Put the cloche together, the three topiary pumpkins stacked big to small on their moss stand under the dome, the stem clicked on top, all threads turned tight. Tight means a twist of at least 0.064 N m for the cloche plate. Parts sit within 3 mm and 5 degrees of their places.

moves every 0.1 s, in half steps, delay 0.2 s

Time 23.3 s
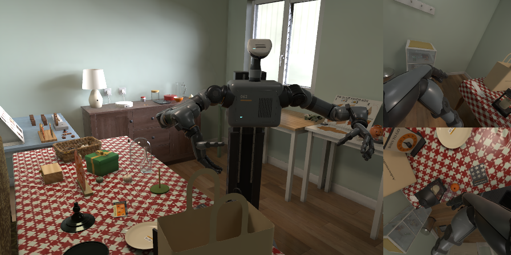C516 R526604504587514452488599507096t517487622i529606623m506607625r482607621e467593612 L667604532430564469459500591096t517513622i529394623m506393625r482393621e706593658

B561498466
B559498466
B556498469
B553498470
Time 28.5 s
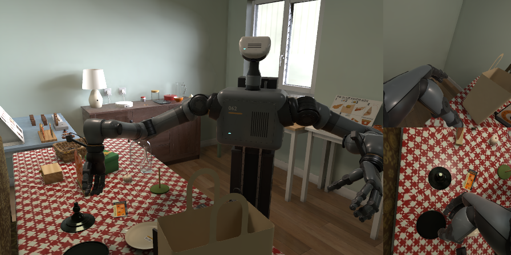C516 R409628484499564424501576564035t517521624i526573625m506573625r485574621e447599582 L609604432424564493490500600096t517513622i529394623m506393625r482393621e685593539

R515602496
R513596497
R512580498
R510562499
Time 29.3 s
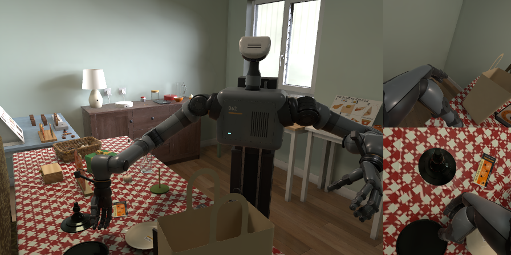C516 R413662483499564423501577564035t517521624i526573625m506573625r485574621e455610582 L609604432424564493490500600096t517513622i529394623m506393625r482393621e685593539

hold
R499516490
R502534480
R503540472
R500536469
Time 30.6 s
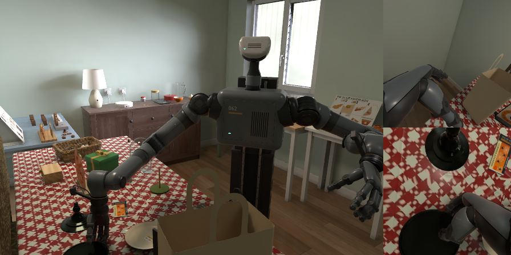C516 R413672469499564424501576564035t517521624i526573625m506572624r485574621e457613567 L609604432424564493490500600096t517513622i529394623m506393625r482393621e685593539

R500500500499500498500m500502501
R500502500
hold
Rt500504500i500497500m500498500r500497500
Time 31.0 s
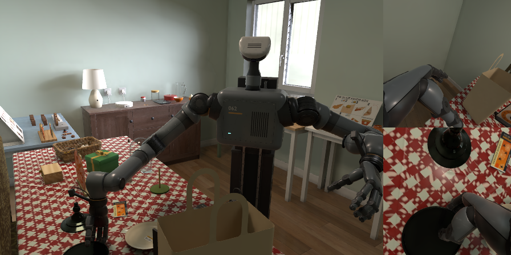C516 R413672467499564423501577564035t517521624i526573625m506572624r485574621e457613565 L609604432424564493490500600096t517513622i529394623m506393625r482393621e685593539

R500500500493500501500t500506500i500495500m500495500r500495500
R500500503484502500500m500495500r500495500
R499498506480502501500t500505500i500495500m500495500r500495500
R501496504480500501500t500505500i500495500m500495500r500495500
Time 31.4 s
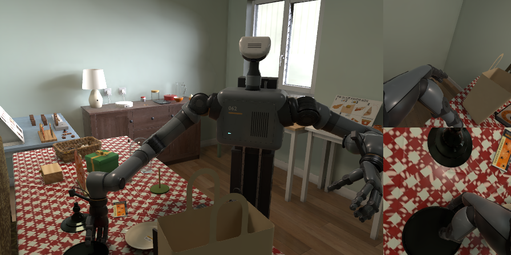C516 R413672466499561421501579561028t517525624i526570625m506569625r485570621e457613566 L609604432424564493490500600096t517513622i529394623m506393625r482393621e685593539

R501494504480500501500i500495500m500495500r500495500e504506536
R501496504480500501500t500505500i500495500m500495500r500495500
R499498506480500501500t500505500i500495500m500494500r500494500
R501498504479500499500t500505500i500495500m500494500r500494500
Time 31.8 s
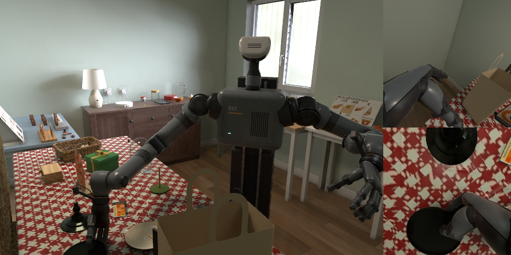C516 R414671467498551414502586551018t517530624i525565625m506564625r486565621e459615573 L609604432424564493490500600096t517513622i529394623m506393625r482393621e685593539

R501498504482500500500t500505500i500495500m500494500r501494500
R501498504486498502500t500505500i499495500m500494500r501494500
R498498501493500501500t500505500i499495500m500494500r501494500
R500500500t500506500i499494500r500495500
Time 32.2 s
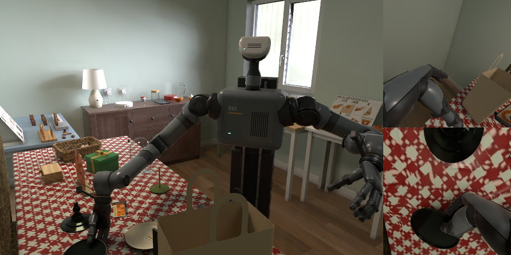C516 R414670468498537407502593537007t517535624i525559625m506557625r486558621e461618579 L609604432424564493490500600096t517513622i529394623m506393625r482393621e685593539

Rt500507498i500496499m500498499r500494500
Rt502521491i499489495m500494496
R500498500498500501500t505533482i499482491m500490494
R500490500493500501500t505536479i498479489m500489493r501493497
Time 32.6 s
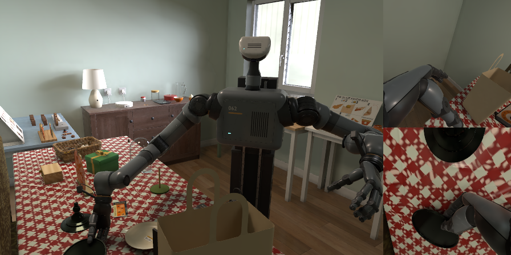C516 R413669468498534406501594534000t517538624i524555625m506553625r487551622e462618580 L609604432424564493490500600096t517513622i529394623m506393625r482393621e685593539

R500480500484500500500i498478489m500488494r501492496
R500470500476500499500t505535481
R499464506473500499500
R496456517476502502500r500495497
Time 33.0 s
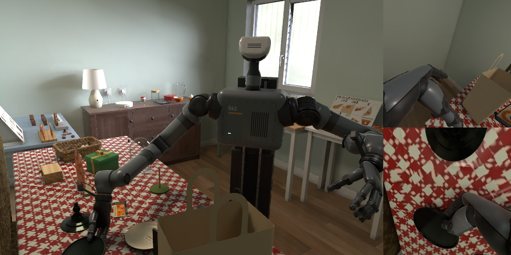C516 R413666468498526404501596526000t517541623i524555625m506552624r487549621e462619582 L609604432424564493490500600096t517513622i529394623m506393625r482393621e685593539

R490454532480506504500
R482454557487512506500
R474454579495518507500e525502565
R470458590501520507500e548518551
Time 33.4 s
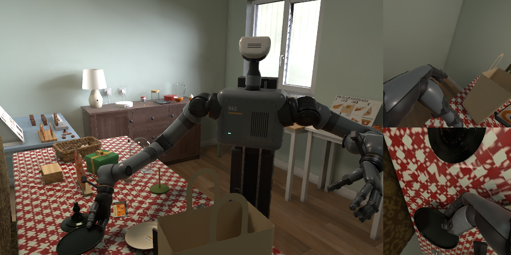C516 R412656473494510401500599510000t517541623i524555625m506552624r487549621e465620591 L609604432424564493490500600096t517513622i529394623m506393625r482393621e685593539

R469464591501520507500e566536529
R467476592501520507500e568534522
R467486595502520506500e564530517
R464494598502522506500e553518523
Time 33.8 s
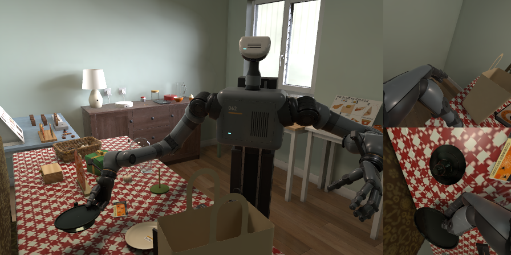C516 R404647493479509403496599510000t517541623i524555625m506552624r487549621e475624602 L609604432424564493490500600096t517513622i529394623m506393625r482393621e685593539

R467500595501520507500
R469502588501518507500
R473502577502516506500
R479500559501512504500
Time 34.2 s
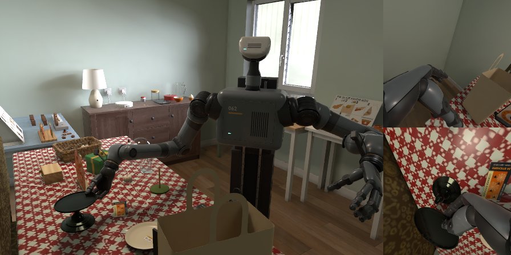C516 R396646514464510407493599513000t517541623i524555625m506552624r487549621e486627608 L609604432424564493490500600096t517513622i529394623m506393625r482393621e685594539

R486500540500510503500
R494500518
R498500504
hold
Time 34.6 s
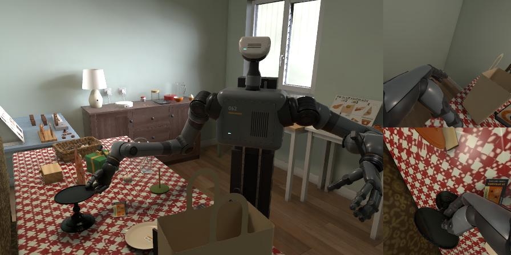C516 R392646526455509411491599514000t517541623i524555625m506552624r487549621e491627612 L609604432424564493490500600096t517513622i529394623m506393625r482393621e685594539

hold
R499512506499500506500
R499522511501498510500
R499520508499498508500
R500514503
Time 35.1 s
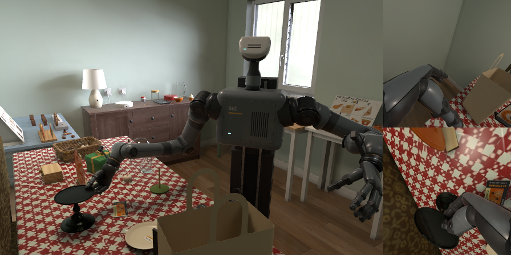C516 R392648527455508411489598514000t517541623i524555625m506552624r487549621e492627612 L609604432424564493490500600096t517513622i529394623m506393625r482393621e685594539

R500510500
R500508500
R500508500
R500508500
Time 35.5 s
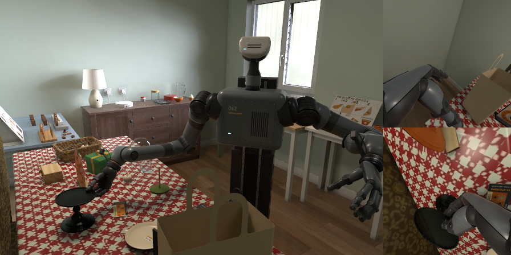C516 R392651527456506411486598514000t517541623i524555625m506552624r487549621e494627613 L609604432424564493490500600096t517513622i529394623m506393625r482393621e685594539

R499508498
hold
R497502497
R497500497
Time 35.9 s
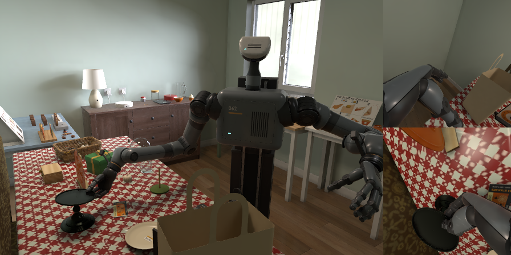C516 R391652527456506411486598514000t517541623i524555625m506552624r487549621e494628612 L609604432424564493490500600096t517513622i529394623m506393625r482393621e685594539

R499500498e494498502
R499502498e497498503
R499504498
R500506497t506535481i498477488r500496498
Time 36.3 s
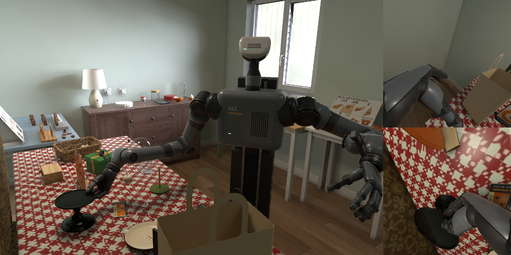C516 R391653527456506411486598514000t517541623i524555625m506552624r487549621e493628612 L609604432424564493490500600096t517513622i529394623m506393625r482393621e685594539

hold
hold
hold
Rt504527487i499483492m500492496r500497499
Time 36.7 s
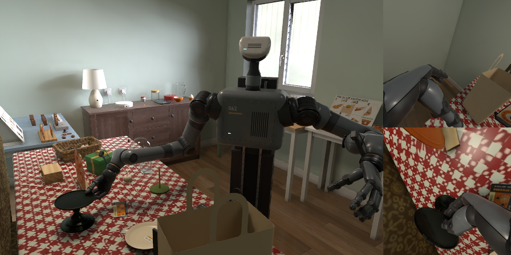C516 R391653526456506411486598514000t517540623i524555625m506552624r487549621e493628612 L609604432424564493490500600096t517513622i529394623m506393625r482393621e685594539

Rt501510497i500494498m500497499r500499500
Rt500499500i500501500m500501500r500501500
Rt500499500i500501500
R500502500t500499500i500502500m500502500r500502500
Rt500499500i500502500m500503500r500503500
Rt500496499i501506500m500507500r499508500
Rt500489499i501511500m500512500r499516501
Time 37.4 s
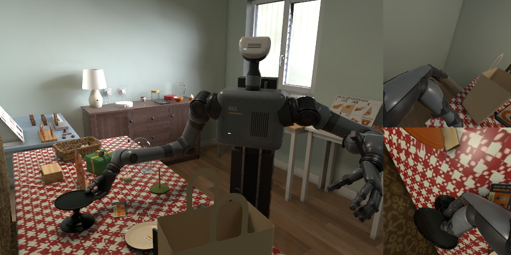C516 R391654526456506411486598514001t517537624i524556625m506553625r487550621e493628612 L609604432424564493490500600096t517513622i529394623m506393625r482393621e685594539

Rt499486499i501510500m500512500r499513500
Rt499491500r499509500
Rm500504500r500505500
Rt500501501r500503500
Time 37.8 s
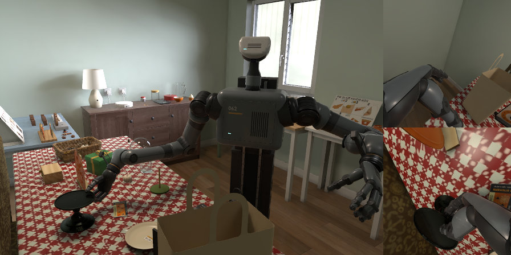C516 R391654526456506411486598514020t517528623i525566625m506564625r486563621e493628612 L609604432424564493490500600096t517513622i529394623m506393625r482393621e685594539

hold
Rt500501500
hold
hold
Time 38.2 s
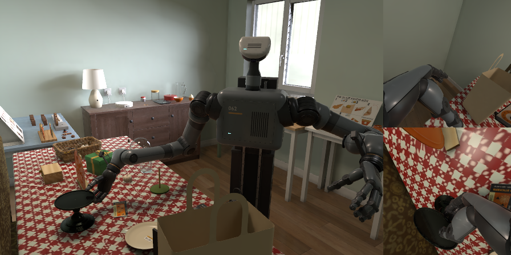C516 R391654526456506411486598514026t517525624i525568625m506568625r486568621e493628612 L609604432424564493490500600096t517513622i529394623m506393625r482393621e685594539

R511498522t500495500i500505500m500505500r500505500
R520496543t500489500i501510500m500511500r499511500
R525484549t500485500i501515500m500516500r499515500
R523468543t500482500i502517500m500518500r498517500e525480542
R515452527t500481500i502518500m500518500r498517500e511478535
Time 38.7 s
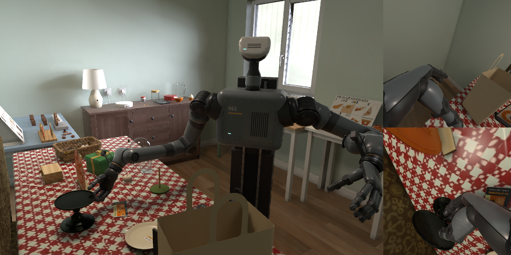C516 R393654531456507411486598514034t517522624i526572625m506572625r485573621e497627615 L608604432424564493490500600096t517513622i529394623m506393625r482393621e685594539

R506442513501498502500t500485500i501514500m500514500r499514500
R498454501508490506500
R495470497515482511500
R492476494520476515500
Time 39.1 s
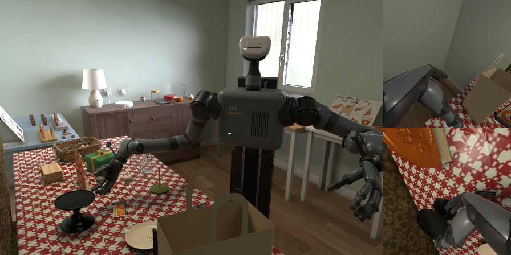C516 R397645538455506411486598514072t517503624i528591625m506591625r483591621e499623622 L609603432424564493490500600096t517513622i529394623m506393625r482393621e685593539

R491476492523474515500
R491476492523474515500
R491476489521474516500
R490476488521474516500
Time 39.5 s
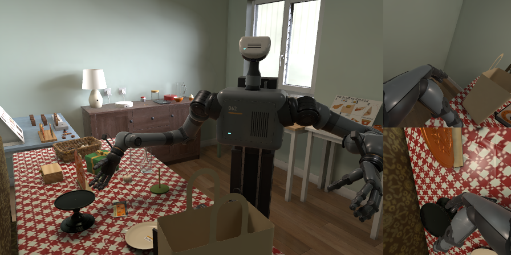C516 R396639537468514406475594523084t517496624i528596625m506597625r483597621e492617626 L609604432424564493490500600096t517513622i529394623m506393625r482393621e685593539

R490474488524474516500
R490476488524474516500
R490478485523474515500
R490480485523474515500e456462500
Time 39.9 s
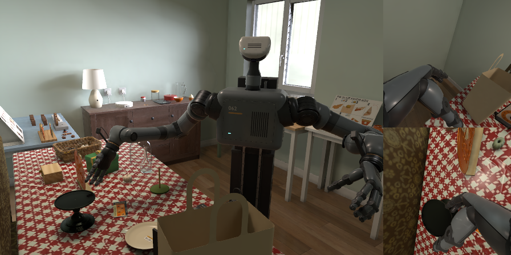C516 R394634534486530406456583533084t517496624i528596625m506597625r483597621e482610628 L609604432424564493490500600096t517513622i529394623m506393625r482393621e685593539

R489482483521474516500e459462498
R489484483521474516500
R489486481524474516500
R488490479524476516500
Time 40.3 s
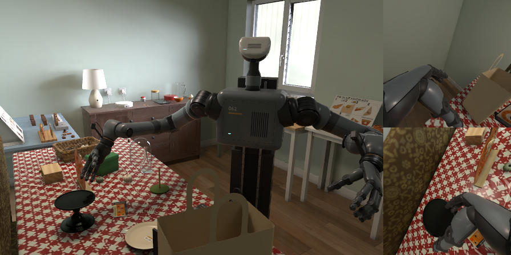C516 R393630531500545411440571536084t517496624i528596625m506597625r483597621e473602627 L609604432424564493490500600096t517513622i529394623m506393625r482393621e685594539

R488492476523474515500
R488496476523474515500
R488496476521474516500
R488500476521474516500
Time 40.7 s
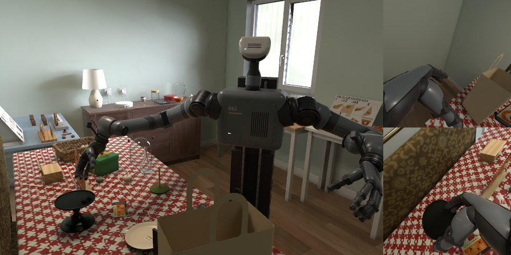C516 R390628526511561421425557534084t517496624i528596625m506597625r483597621e465595624 L609604432424564493490500600096t517513622i529394623m506393625r482393621e685594539

R489502478524476516500
R491504479524476516500
R489506481521474516500e472462479
R490510482521474516500e476464481
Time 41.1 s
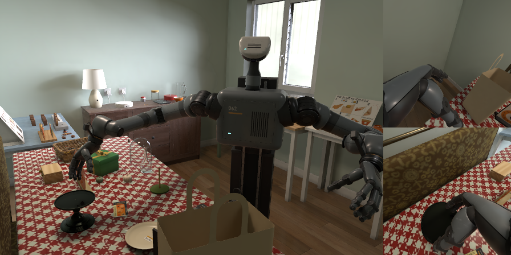C516 R388629522517575436413541526084t517496624i528596625m506597625r483597621e457588619 L609604432424564493490500600096t517513622i529394623m506393625r482393621e685594539

R494514484524474516500e479472478
R494516484524474516500
R494518484521474516500
R494518484521474516500
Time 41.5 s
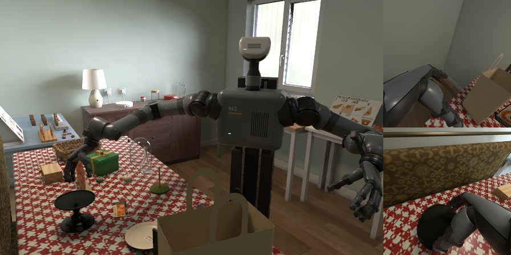C516 R386631518518587454405527513084t517496624i528596625m506597625r483597621e452581614 L609604432424564493490500600096t517513622i529394623m506393625r482393621e686594539

R494520487523476515500
R496518485521476516500
R496518485523474518500
R496520485524474516500
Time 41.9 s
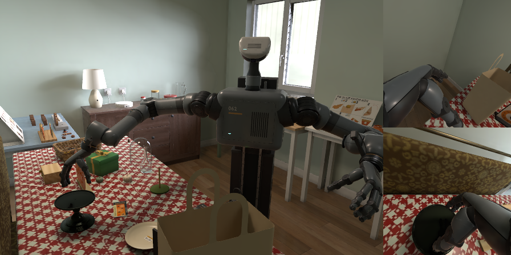C516 R385636516514595473401514497084t517496624i528596625m506597625r483597621e448576609 L609604432424564493490500600096t517513622i529394623m506393625r482393621e685594539

R497520487523476515500
R497518490519478513500
R498516491515482511500
R501522494508490506500
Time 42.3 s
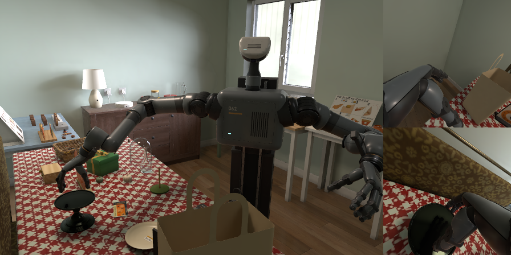C516 R384641513506600492402504480084t517496624i528596625m506597625r483597621e445574603 L609604432424564493490500600096t517513622i529394623m506393625r482393621e686594539

R500530497503492503500
R499522498501470502500
R499508498500442500500e502468514
R500500500499430498500e498446507
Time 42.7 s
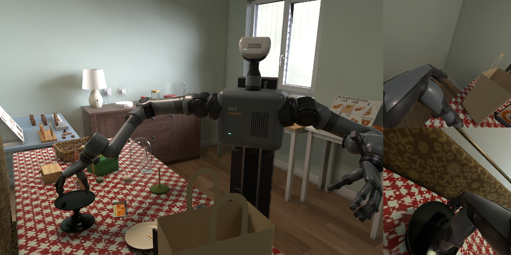C516 R383646512500600500405500470084t517496624i528596625m506597625r483597621e444576600 L609604432424564493490500600096t517513622i529394623m506393625r482393621e686594539

R501500502499428498500
R500500500500434500500
R497500500500442500500
R497498500500444500500
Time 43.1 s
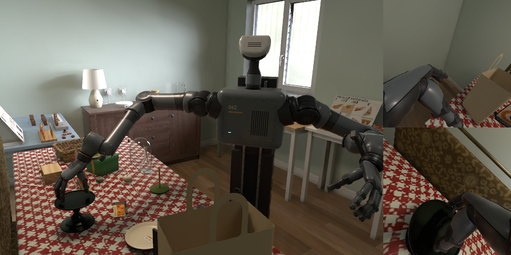C516 R384647512501600501430501429084t517496624i528596625m506597625r483597621e444567601 L609603432424564493490500600096t517513622i529394623m506393625r482393621e685593539

R498500501500442500500e498546494
R501502502500438500500 Le500506497
R501502502502434499500
R502500499502434499500
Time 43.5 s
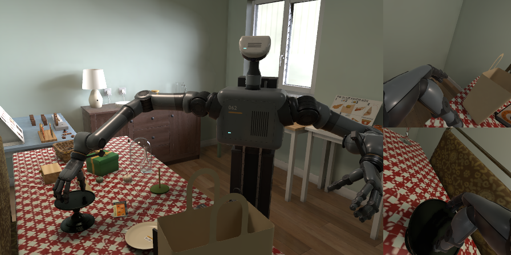C516 R383647512500600501462501408084t517496624i528596625m506597625r483597621e443569599 L609604432424564493490500600096t517513622i529394623m506393625r482393621e685594539

R504510499500456497500
R502512499
R501512502
R500508503
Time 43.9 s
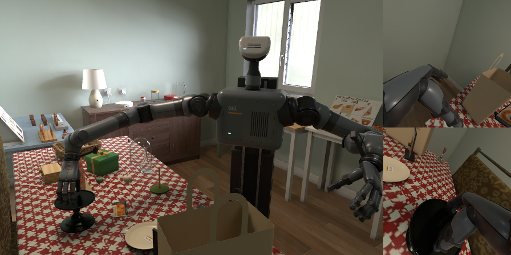C516 R383648512500600500510500400084t517497624i528596625m506597625r483597621e443581592 L608604432424564493490500600096t517513622i529394623m506393625r482393621e685593539

R498508501
hold
R500508500
hold
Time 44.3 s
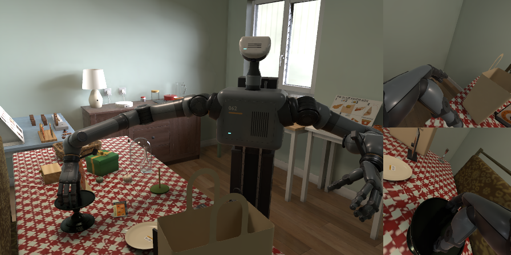C516 R383650512500600500511500401084t517497624i528596625m506597624r483597621e443582591 L609603432424564493490500600096t517513622i529394623m506393625r482393621e685593539

hold
R498508501503534500500
R497508503503566500500e503444547
R503508503503572500500e501426538
R503508500500562500500e497430513
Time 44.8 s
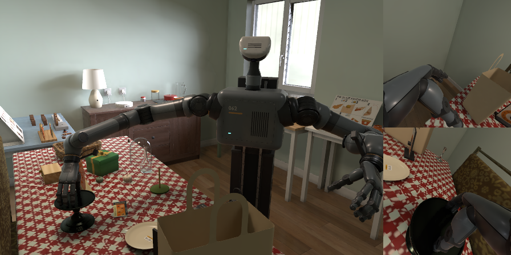C516 R383650511500600500501500400083t517497624i528596625m506596624r483597621e443581594 L609604432424564493490500600096t517513622i529394623m506393625r482393621e685593539

R502508499499552498500m500501501
R500508500500552497500m500502501
R503508500502554499500
R506508501502560499500
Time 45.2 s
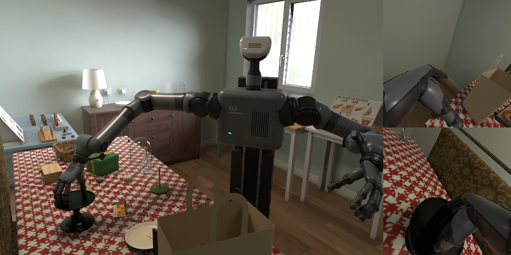C516 R383650512499600500454500411083t517497624i528596625m506596624r483597621e443566598 L609603432424564493490500600096t517513622i529394623m506393625r482393621e685593539

R503510500499562498500
R501510502499574498500
R500510503502588499500e499558483
R500510500502596499500m500501500e497562466
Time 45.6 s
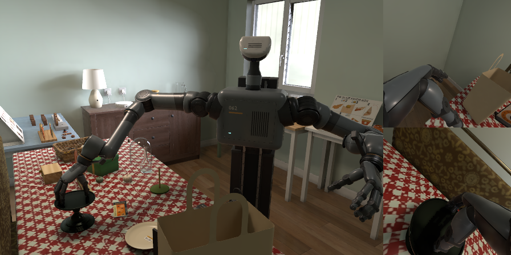C516 R383650512500600499421499439084t517497624i528596625m506597625r483597621e444568600 L609604432424564493490500600096t517513622i529394623m506393625r482393621e685593539

R500510500499598498500
R500508500500598497500
R501508502500598497500
R503508500499596498500
